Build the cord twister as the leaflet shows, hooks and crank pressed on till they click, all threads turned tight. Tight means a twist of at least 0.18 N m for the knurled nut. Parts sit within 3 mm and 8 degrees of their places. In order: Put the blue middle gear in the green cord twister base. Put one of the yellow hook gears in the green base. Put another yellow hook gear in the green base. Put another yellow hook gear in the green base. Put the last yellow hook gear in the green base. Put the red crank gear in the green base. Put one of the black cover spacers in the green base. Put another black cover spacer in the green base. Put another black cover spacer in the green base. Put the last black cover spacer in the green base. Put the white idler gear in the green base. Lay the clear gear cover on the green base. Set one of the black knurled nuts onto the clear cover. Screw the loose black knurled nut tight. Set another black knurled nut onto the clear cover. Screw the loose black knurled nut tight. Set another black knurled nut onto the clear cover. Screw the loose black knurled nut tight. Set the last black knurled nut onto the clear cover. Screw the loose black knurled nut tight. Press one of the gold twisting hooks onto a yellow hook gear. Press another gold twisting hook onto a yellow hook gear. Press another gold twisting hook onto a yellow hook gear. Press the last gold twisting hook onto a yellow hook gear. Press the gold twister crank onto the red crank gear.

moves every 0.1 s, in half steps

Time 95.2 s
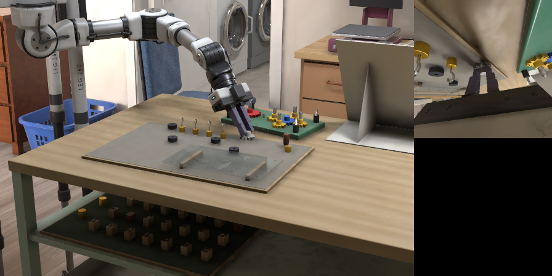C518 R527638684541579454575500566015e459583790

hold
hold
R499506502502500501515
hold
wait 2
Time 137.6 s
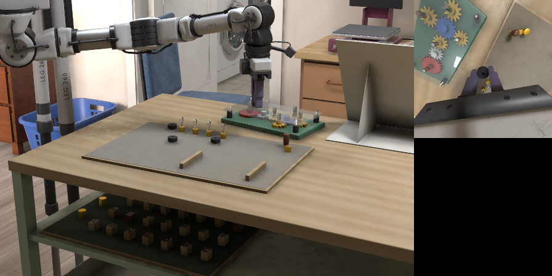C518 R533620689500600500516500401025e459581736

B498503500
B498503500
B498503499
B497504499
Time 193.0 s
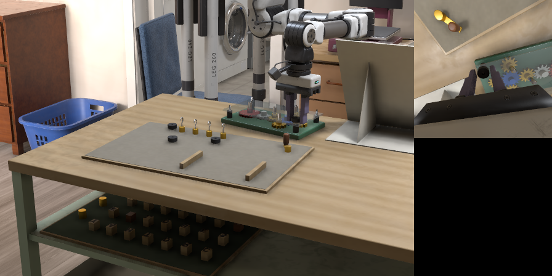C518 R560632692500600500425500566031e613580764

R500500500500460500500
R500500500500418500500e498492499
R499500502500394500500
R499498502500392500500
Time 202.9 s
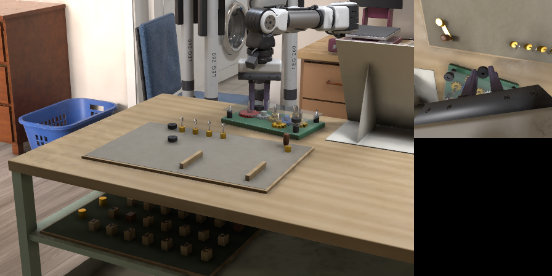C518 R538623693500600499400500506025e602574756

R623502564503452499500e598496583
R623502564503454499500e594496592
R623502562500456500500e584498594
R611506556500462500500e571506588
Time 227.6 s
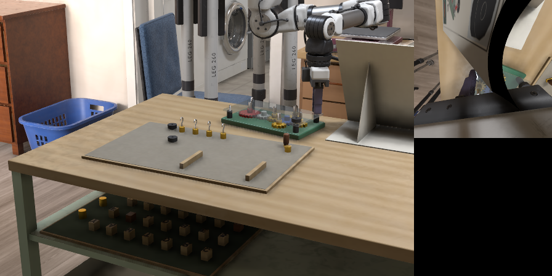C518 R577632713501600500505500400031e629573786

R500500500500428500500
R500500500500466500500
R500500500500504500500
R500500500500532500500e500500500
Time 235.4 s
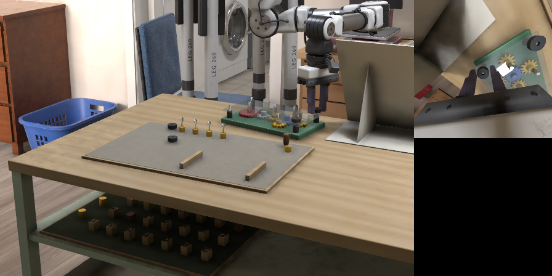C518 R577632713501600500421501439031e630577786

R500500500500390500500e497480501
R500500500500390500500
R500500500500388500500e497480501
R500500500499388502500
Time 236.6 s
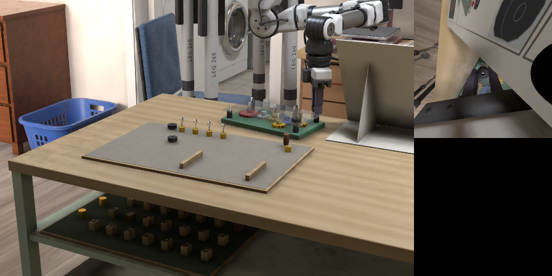C518 R577632713501600500500500400023e629573786

R500500500500600500500
R500500500500600500500e502510501
R500500500500600500500
R500500500500600500500
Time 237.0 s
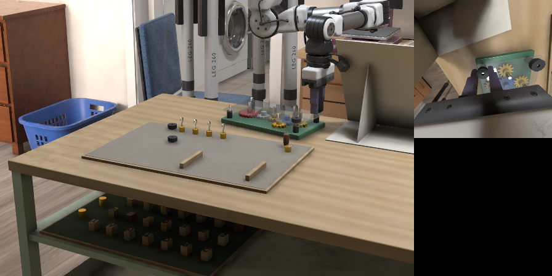C518 R577632713501600500436501423023e629576786

R500500500500594500510e501514498
R500500500500566500508
R500500500500534500500
R500500500500512500500
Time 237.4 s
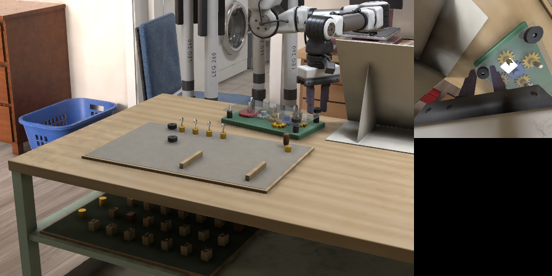C518 R577632713501600500409500459032e630578786

hold
hold
hold
hold
R500500500500458500500
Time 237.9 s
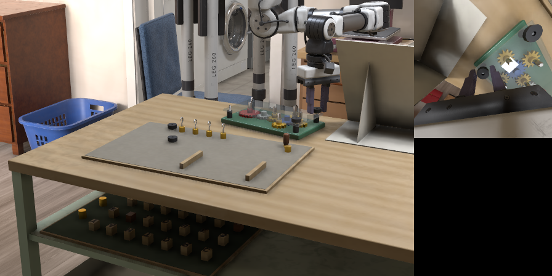C518 R577632713501600500408500461031e630578786

R500500500500414500500e499486502
R500500500500390500500
R500500500500390500500e497478501
R500500500500390500500
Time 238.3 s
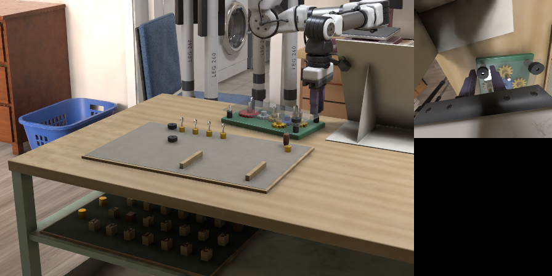C518 R577632713501600500458500409031e629575786

R500500500500388500500
R500498500500388500500e499488502
R500500500500394500469
R500500500500428500500e497484501
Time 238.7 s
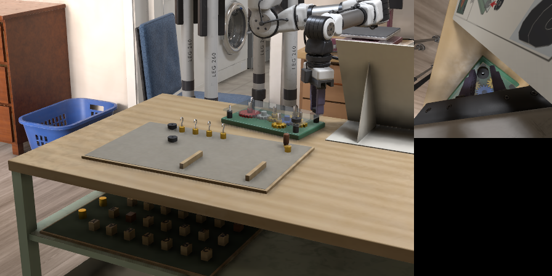C518 R577632713501600501530500405031e629573786

R500500500500466500500
R501498498500504500500
R500498500500532500500
R500498500500564500500
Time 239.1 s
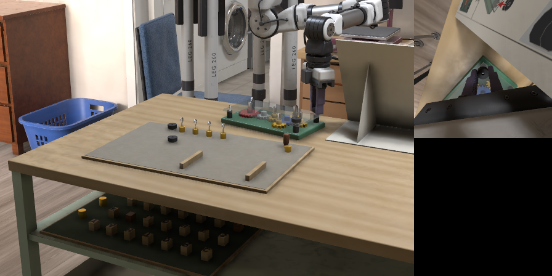C518 R577632713501600501523500403024e629572786

R500500500500586500500e504512502
R500500500500598500500
R500500500500600500500
R500500500500600500500e505512504
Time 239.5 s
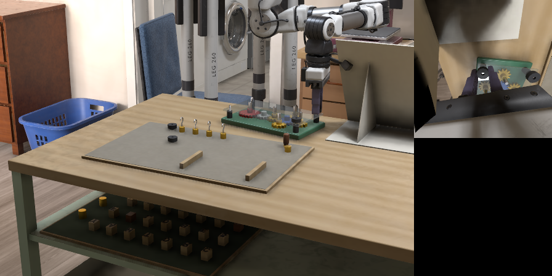C518 R577632713501600500458501409024e629575786

R500500500500600500500
R500500500500600500500
R500500500500596500510e502510501
R500500500500566500508
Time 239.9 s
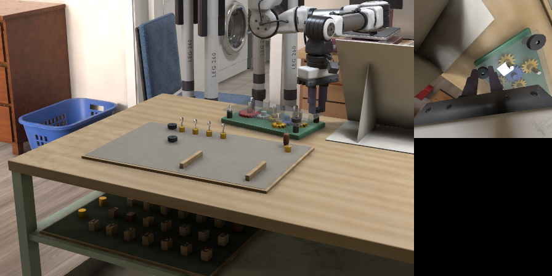C518 R577632713501600500411501454023e630578786

R500500500500534500500
hold
hold
R500500500500500500500
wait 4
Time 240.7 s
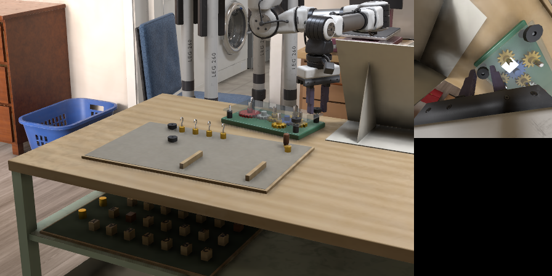C518 R577632713501600499408501462031e630578786

R500500500500458500500
R500500500500416500500e498490499
R500500500500390500500
R500500500500390500500e499484502
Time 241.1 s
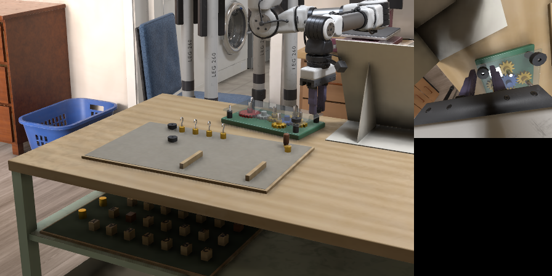C518 R577632713501600500434501425031e629576786

R500500500499390502500
R500500500500390500500e497480501
R500498500500388500500
R500498500500394500469
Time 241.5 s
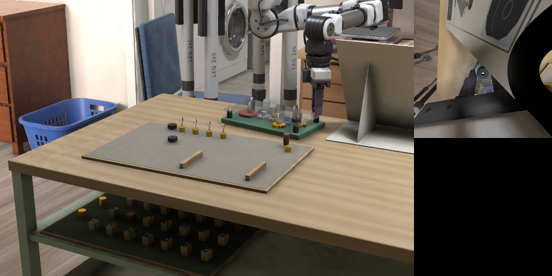C518 R577632713502600501514500401031e629573786

R500500500499426502500e499490502
R500502500500466500500
R500500500500506500500
R500500500500534500500
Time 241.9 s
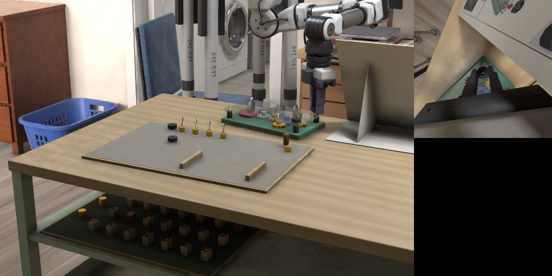C518 R577632713501600501534500406023e629572786

R500500500500564500500
R500500500500586500500e504514502
R500500500500598500500
R500500500500600500500e502510501
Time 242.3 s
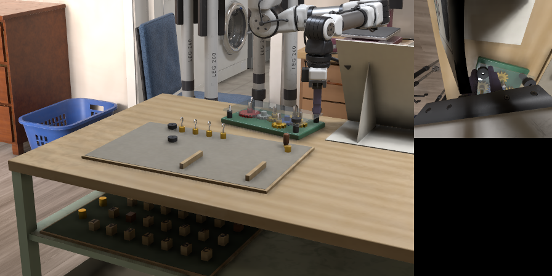C518 R577632713501600500474500404023e629574786

R500500500500600500500
R500500500500600500500
R500500500500600500500e501512498
R500502500500594500510
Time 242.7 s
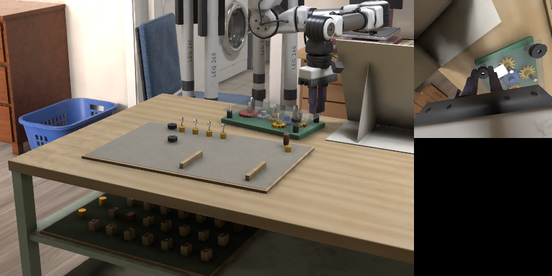C518 R577632713501600500418501442023e630577786

R500502500500566500508
R500502500500534500500
hold
hold
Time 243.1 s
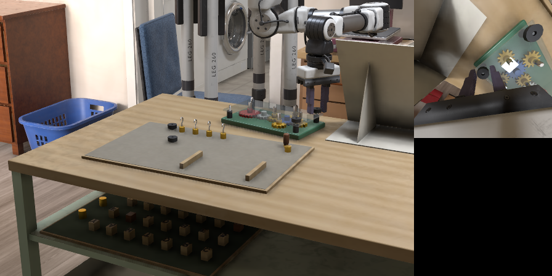C518 R577633713501600500407500462031e630579786

R500500500500500500500
hold
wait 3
R500500500500458500500e498490499
R500500500500414500500
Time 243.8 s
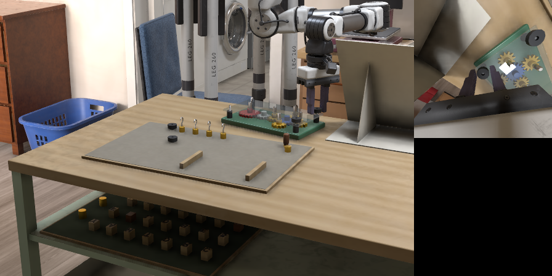C518 R577633713501600500415501447031e630578786

R500498500500390500500e496482498
R500498500500390500500
R500500500500390500500e497480501
R500502500500388500500
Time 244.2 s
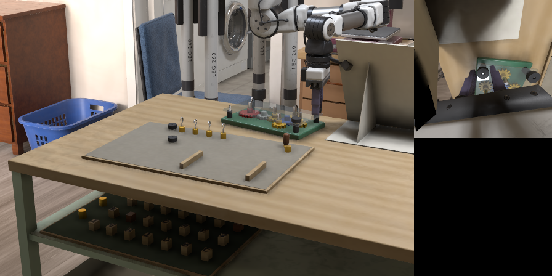C518 R577633713501600500476501403031e629575786

R500500500500388500500
R500498500499396502469e497484501
R500500500499428502500
R500500500500466500500
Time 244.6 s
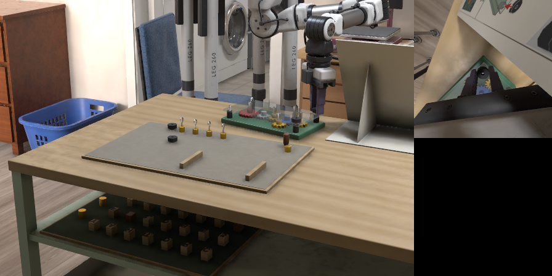C518 R577632713501600501535500406024e629572786

R500500500500504500500
R500500500500532500500
R500500500500564500500
R500500500500586500500e501510498
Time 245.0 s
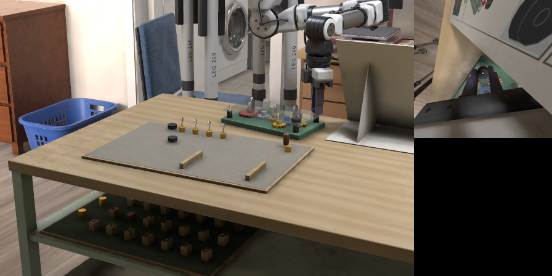C518 R577632713501600500508500400023e629573786

R500500500500598500500
R500500500500600500500
R500500500500600500500e501514498
R500500500500600500500
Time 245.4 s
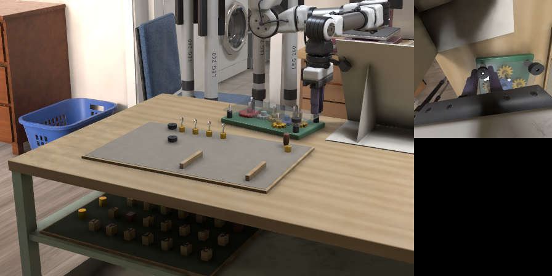C518 R577632713501600500443500418023e629576786

R500502500500600500500e502508501
R500502500500594500510
R500502500500566500508
R500502500500534500500
